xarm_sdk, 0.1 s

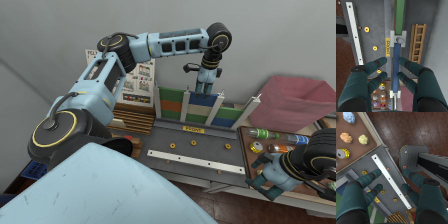R 347 -125 238, 0 0 -100, -100 0 0, 42, tips 18 -29 131, 19 29 131, -19 29 131, -19 -29 131. L 505 191 293, 0 0 -100, 86 51 0, 22, tips 19 20 130, 19 -18 130, -19 -18 130, -19 20 130. Base. Head 41 52. Camera 112 49 662, 46 40 -79, 65 -76 0
right.set_servo_cartesian([346.6, -124.9, 237.8, -180.0, -0.2, -89.8])
right.set_gripper_position(323)
right.move_thumb(18.5, -29.2, 131.0)
right.move_index(18.6, 29.4, 130.8)
right.move_middle(-18.6, 29.4, 131.2)
right.move_ring(-18.6, -29.0, 131.0)
left.set_servo_cartesian([504.9, 191.4, 292.8, 180.0, 0.0, 120.4])
left.set_gripper_position(164)
left.move_thumb(18.5, 19.7, 130.3)
left.move_index(18.6, -18.0, 130.5)
left.move_middle(-18.6, -18.0, 130.5)
left.move_ring(-18.6, 19.6, 130.2)
base.move(0.0, 0.0, 0.0)
head.move(40.5, 52.3)

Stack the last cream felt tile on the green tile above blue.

right.set_servo_cartesian([346.3, -125.1, 237.9, -180.0, -0.3, -89.8])
right.move_thumb(18.5, -29.3, 131.0)
right.move_index(18.6, 29.4, 130.5)
right.move_middle(-18.6, 29.2, 130.9)
right.move_ring(-18.6, -30.0, 130.7)
left.set_servo_cartesian([455.0, 165.0, 305.3, 180.0, 0.0, 119.9])
left.set_gripper_position(102)
left.move_thumb(18.5, 15.7, 129.3)
left.move_index(18.6, -10.0, 128.5)
left.move_middle(-18.6, -10.0, 128.5)
left.move_ring(-18.6, 12.6, 128.2)
base.move(-0.1, 0.1, 0.0)
